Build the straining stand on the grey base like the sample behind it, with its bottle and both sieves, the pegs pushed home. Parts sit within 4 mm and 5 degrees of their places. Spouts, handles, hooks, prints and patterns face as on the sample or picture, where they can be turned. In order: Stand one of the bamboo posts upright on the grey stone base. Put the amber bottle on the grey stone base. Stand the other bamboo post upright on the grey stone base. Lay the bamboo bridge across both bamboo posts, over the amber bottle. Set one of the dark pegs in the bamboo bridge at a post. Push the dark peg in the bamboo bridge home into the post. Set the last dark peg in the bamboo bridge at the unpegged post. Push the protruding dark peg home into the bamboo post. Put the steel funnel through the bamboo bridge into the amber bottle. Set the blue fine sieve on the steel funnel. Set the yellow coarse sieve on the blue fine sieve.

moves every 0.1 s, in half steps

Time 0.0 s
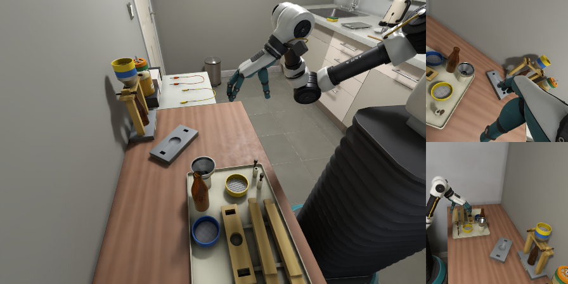C543 R526584388500600500400500494096t515488623i521606624m504606625r487607622l472604602e588596422

R503496496
hold
Ri501500500r500489501l500498501
Ri502500500m501500500r500458494l502476507
Ri502500500m502500500r502437467l506446496
Rm502500500r503449447l507439468
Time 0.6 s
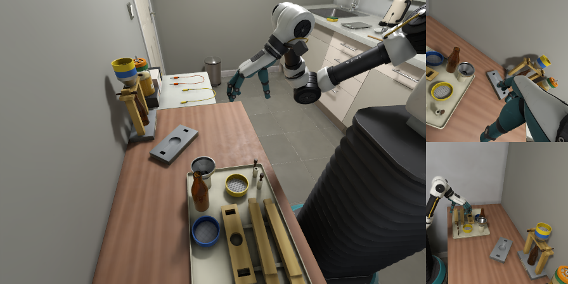C543 R526584388500600500400500494096t515488623i523605624m505606625r488563614l474577609e588596422

Rr502477457l505461455
Rl501489465
Rr500500496l500501484
Rr500500498l500501494
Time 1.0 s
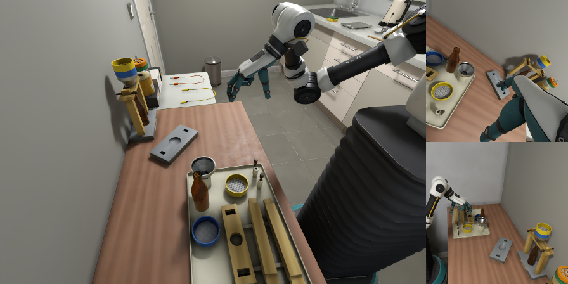C543 R526584388500600500400500494096t515488623i523606624m506606625r490540571l478539563e588596422

R502492499r500500495l501500497
R502476499r500500498e503478505
R502458499r500500498e504460505
R503442496r500501499e505446502
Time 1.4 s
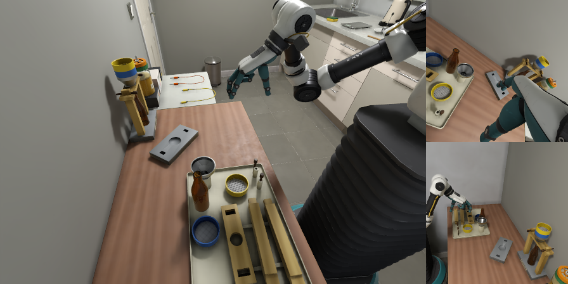C543 R526579388500600500400500494096t515488623i523606624m506606625r490540568l479539560e587592422

R503446496e505448502
R503454496e508454503
R501468497e511464504
Re511482504
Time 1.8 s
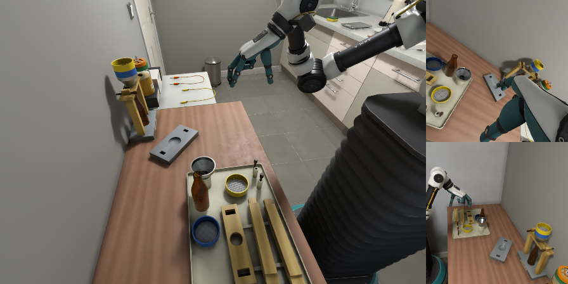C543 R526570388500600500400500494096t515488623i523606624m506606625r490540567l479539560e588583422

hold
hold
hold
hold
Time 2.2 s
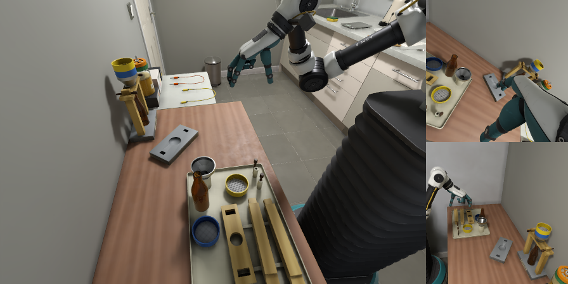C543 R526571388500600500400500494096t515488623i523606624m506606625r490540567l479539560e589583422

R501494497
R494494492495502504500
R482496486488506508500
R469496477480508509500
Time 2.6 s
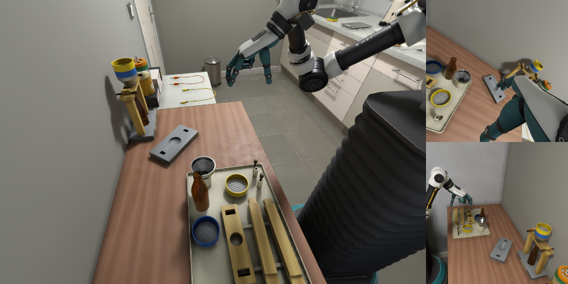C543 R524570387497600496400497496096t515488623i523606624m506606625r490540567l479539560e589583421

R460494472473510513500
R454492468469512514500
R452492469467514515500
R452490469466516516500
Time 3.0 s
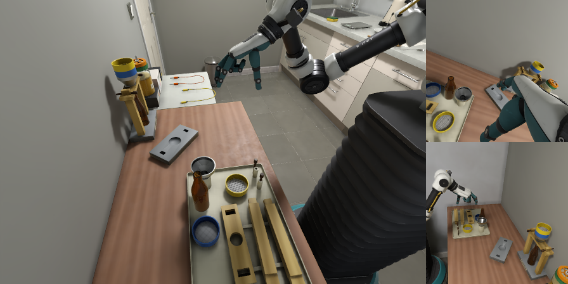C543 R515570381488597477401489505096t515488623i523606624m506606625r490540567l479539560e590584420

R455488470464516517500
R459488473463514515500
R459488475462514513500
R460486477464514513500
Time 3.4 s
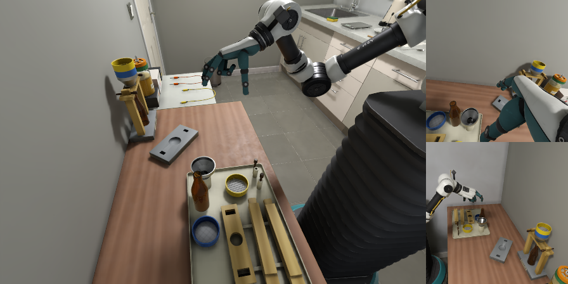C543 R505568375475586456404482519096t515488623i523606624m506606625r490540567l479539560e591586418

R464484479464512513500
R465484481463512511500
R466484485461514512500
R467482487461514512500
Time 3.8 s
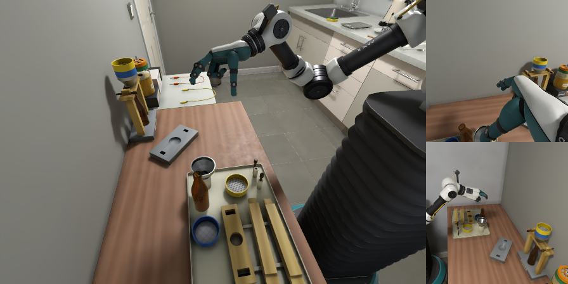C543 R497564371464570438407482533096t515488623i523606624m506606625r490540567l479539560e592588416

R471482489463512511500
R472482493462512509500
R473484495462512509500
R474484497462512509500
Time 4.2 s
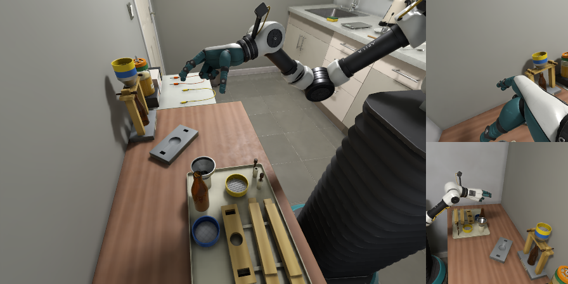C543 R490561369455549426412486545096t515488623i523606624m506606625r490540567l479539560e594590415

R476484500462512509500
R478482504460512510500
R480484505462512509500
R482484509462512509500
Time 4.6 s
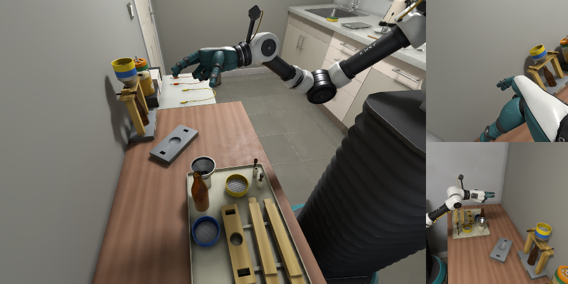C543 R485557370446525420416494554096t515488623i523606624m506606625r490540567l479539560e595591413

R483486510462512509500
R484488514460510510500
R485490516460510510500
R487490519460510510500
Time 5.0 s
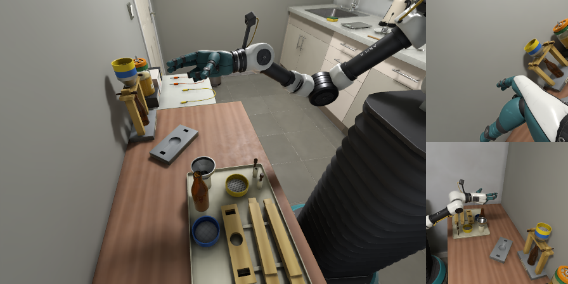C543 R481554373440500420420504560096t515488623i523606624m506606625r490540567l479539560e597593412

R490490520462512509500
R491492524462512509500
R493494528463510511500
R496496529461510512500
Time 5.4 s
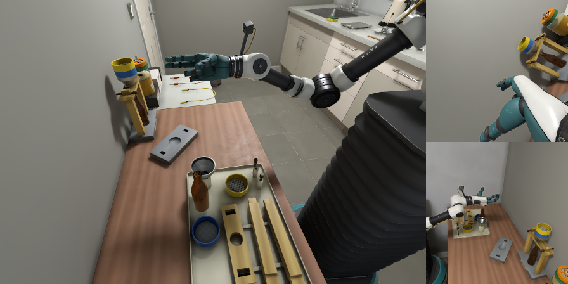C543 R478552378435476428424515563096t515488623i523606624m506606625r490540567l479539560e598594411

R497498530461510512500
R499498527468508511500
R502500523473506508500
R502500519477506507500e507502510
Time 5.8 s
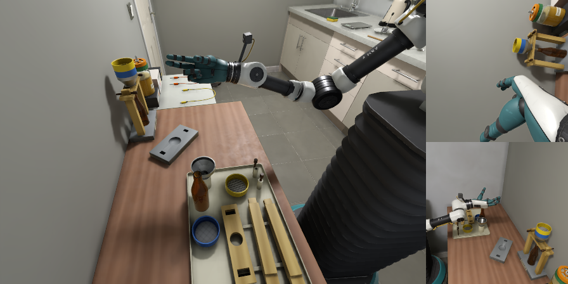C543 R477552384434456439426525563096t515488623i523606624m506606625r490540567l479539560e600595410

R503500516481506507500e505500515
R503498512487504506500
R504500509490502502500
R503498507492502502500
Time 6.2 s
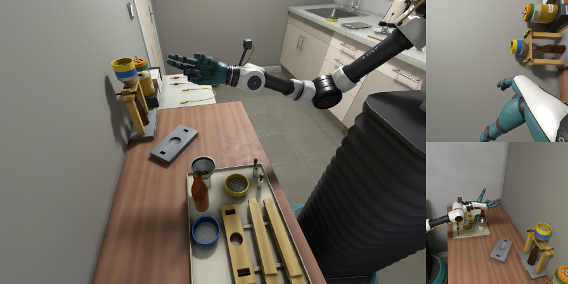C543 R477552388434447446427529562096t515488623i523606624m506606625r490540567l479539560e600595411

R502498508493502503500
R501498506493500503500
R504498498493498503500
R508494494493500503500e502506481
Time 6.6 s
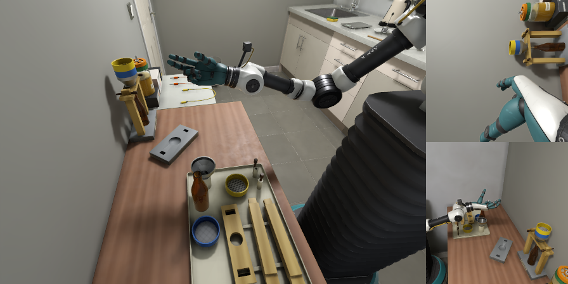C543 R477553389435443449426530560096t515488623i523606624m506606625r490540567l479539560e601595412

R508496503491504504500
R506504526482510504500
R510510540473514508500
R513514542467512514500
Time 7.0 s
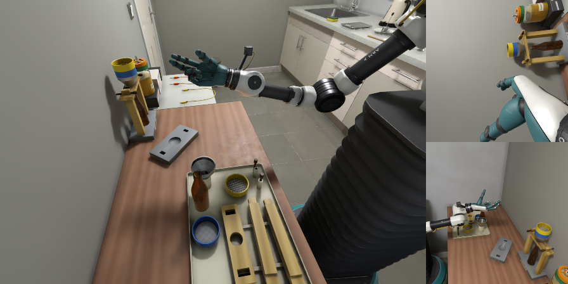C543 R478553393435436459428535560096t515488623i523606624m506606625r490540567l479539560e601597407

R518516542464512517500
R520518543462510518500
R525520544465512519500
R526520541466510518500
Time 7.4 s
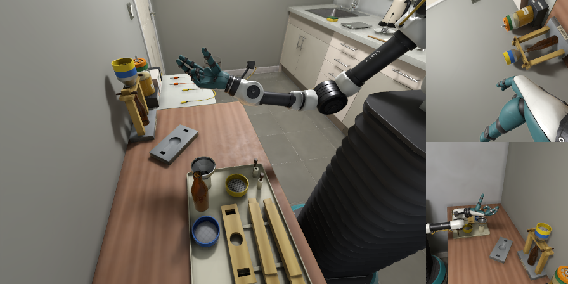C543 R482557404441421482428541556096t515488623i523606624m506606625r490540567l479539560e603598406

R526520536470510516500
R523518529476508514500
R518512520484508512500
R512506512490504507500
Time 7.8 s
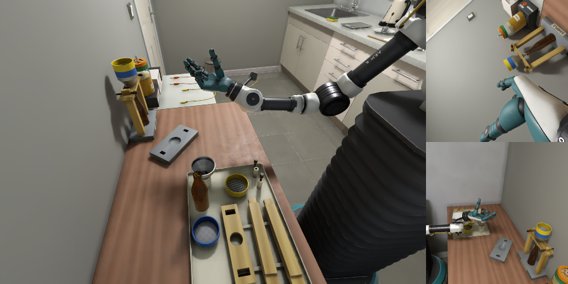C543 R487561411449414499427543553096t515488623i523606624m506606625r490540567l479539560e605599405

R508500503
hold
hold
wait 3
R503492496
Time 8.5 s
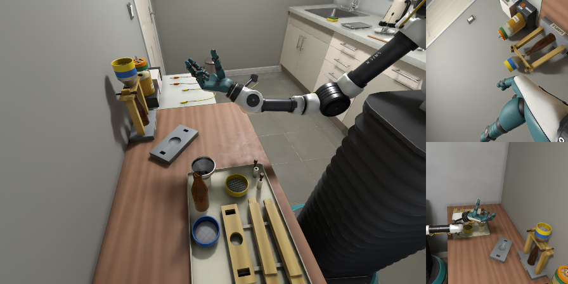C543 R487561412450414501427543553096t515488623i523606624m506606625r490540567l479539560e605599405

hold
hold
R503496496
hold
hold
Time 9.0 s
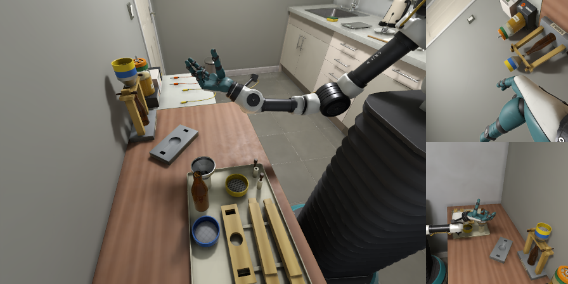C543 R487561411450414501427543553096t515488623i523606624m506606625r490540567l479539560e605599404

R501498502494500505500
R501500506486500509500
R499504512478500510500
R499508516473500513500
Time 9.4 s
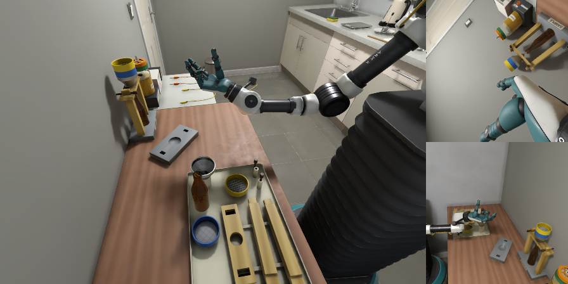C543 R487562414454412510424545548096t515488623i523606624m506606625r490540567l479539560e604599403

R498510519470500516500
R498510519466500518500
R498510519465500519500
R498510519465500519500
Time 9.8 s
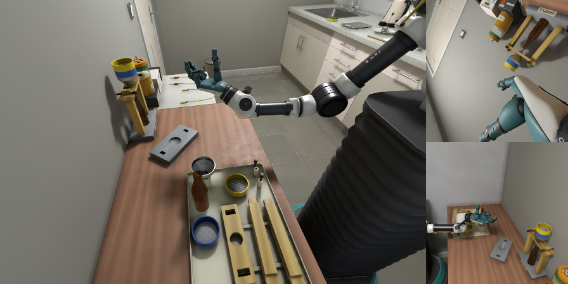C543 R487565419465411531419545538096t515488623i523606624m506606625r490540567l479539560e600597401

R498510519465500519500
R497510517465500519500
R499510516465502519500
R499510516466502521500
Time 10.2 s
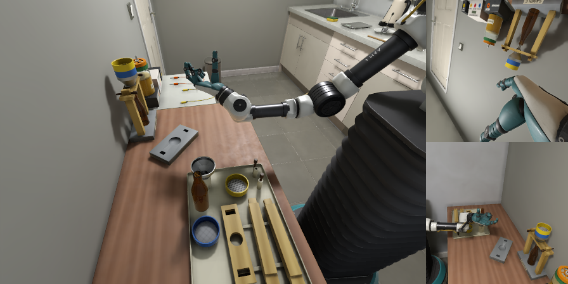C543 R486568424477418552413541527096t515488623i523606624m506606625r490540567l479539560e595594398

R500510513466502521500
R499510512466500521500
R501510511463500520500
R501510513463502520500
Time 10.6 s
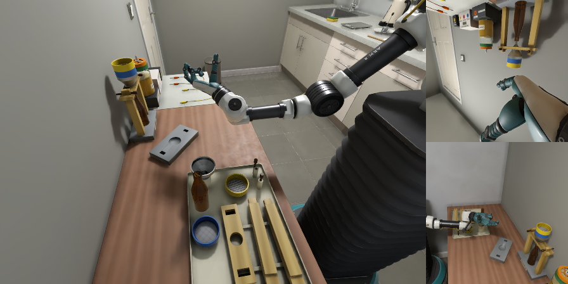C543 R486571427488430571408534518096t515488623i523606624m506606625r490540567l479539560e591592395

R501510511466502521500
R500512509466502521500
R500512509466502521500
R500510509466504521500
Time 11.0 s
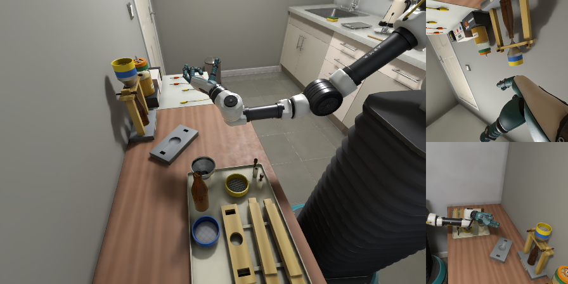C543 R486575430498448586404525513096t515488623i523606624m506606625r490540567l479539560e588589392

R501510511466504521500
R500510509466504521500
R500512509466504522500
R498510510466504522500
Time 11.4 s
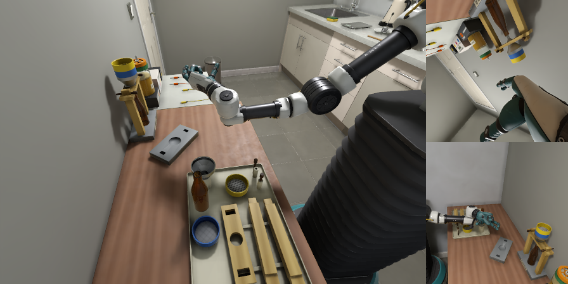C543 R486578433507470595401513511096t515488623i523606624m506606625r490540567l479539560e584586390

R499512512466504522500
R498510510466504522500
R498512510468504522500
R498512510468506522500
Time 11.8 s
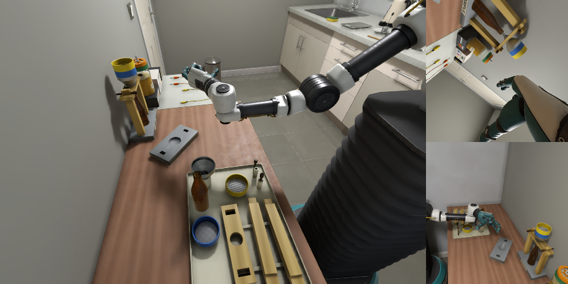C543 R485583436512494599401500512096t515488623i523606624m506606625r490540567l479539560e582583389

R498512510466506522500
R498512510466506522500
R496512511466506522500
R496512511468506522500
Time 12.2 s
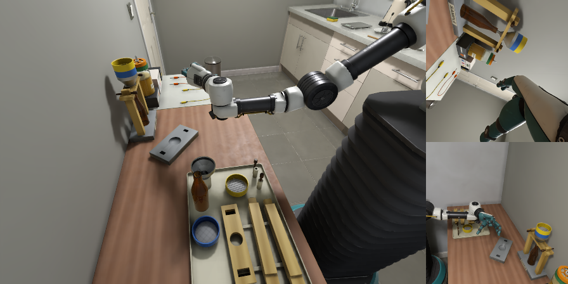C543 R484587438515519597402489518096t515488623i523606624m506606625r490540567l479539560e580581389

R496514511469508523500
R496514511469508523500
R495512513467508524500
R497512512468508522500
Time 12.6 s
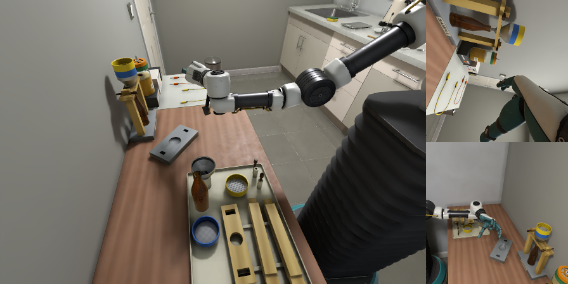C543 R483591441515543589406478527096t515488623i523606624m506606625r490540567l479539560e578579390

R496512511470508521500
R497512508475506518500
R498508505480504514500
R500504504487504510500
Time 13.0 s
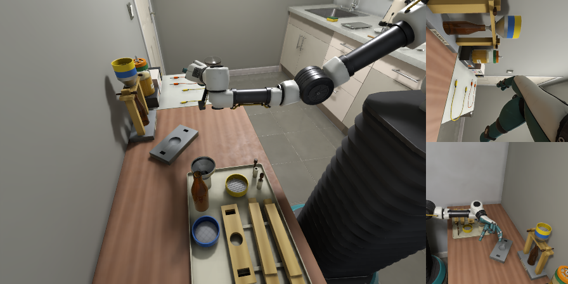C543 R482595442513558580410473534096t515488623i523606624m506606625r490540567l479539560e577578392

R501498502494502505500
hold
hold
hold
B499499502
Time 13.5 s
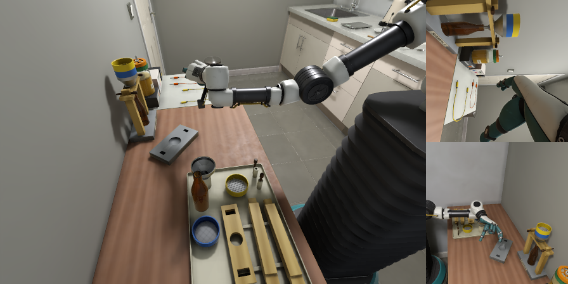C543 R482595443513560579411472535096t515488623i523606624m506606625r490540567l479539560e577578392

B498498508
B495496517
B492493527
B489490536
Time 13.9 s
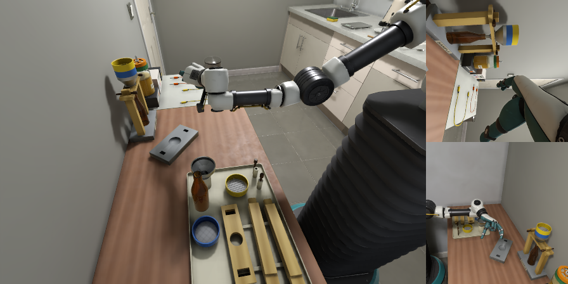C543 R479595435508560580409472530096t515488623i523606624m506606625r490540567l479539560e577578391

B487488545
B485486553
B484484560
B482482566
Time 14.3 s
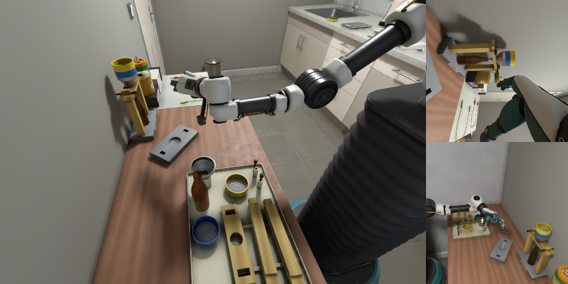C543 R473595415496560580405472516096t515488623i523606624m506606625r490540567l479539560e576578387

B480480573
B478479578
B478478581
B477477584
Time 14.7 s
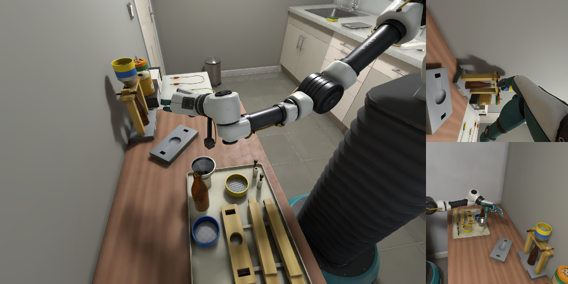C543 R470595384478560577404472494096t515488623i523606624m506606625r490540567l479539560e577578380

B477476587
B477476586
B476476587
B476477586
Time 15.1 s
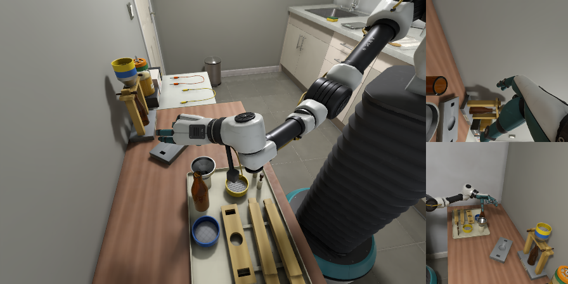C543 R475595350460560570408472471096t515488623i523606624m506606625r490540567l479539560e580577372

B477478583
B479478579
B480479575
B481481569
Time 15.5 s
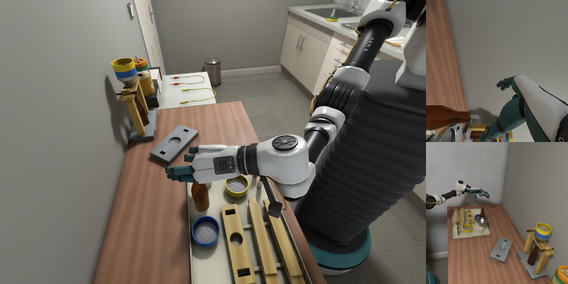C543 R486595321445560559417472451096t515488623i523606624m506606625r490540567l479539560e584577366

B482483564
B484485556
B486487548
B489490540
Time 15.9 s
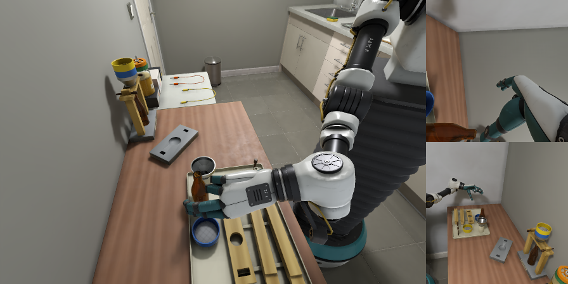C543 R498595303437560550426472439096t515488623i523606624m506606625r490540567l479539560e588577362

B492492531
B494494522
B496497512
hold
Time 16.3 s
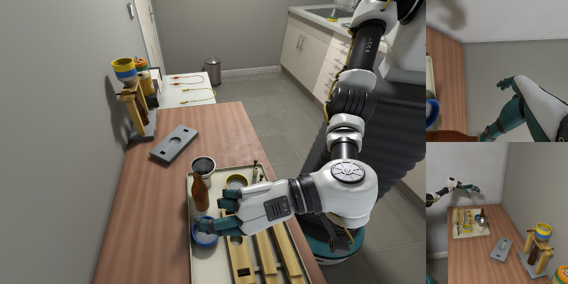C543 R503595297434560546429472435096t515488623i523606624m506606625r490540567l479539560e589577361

hold
hold
hold
hold
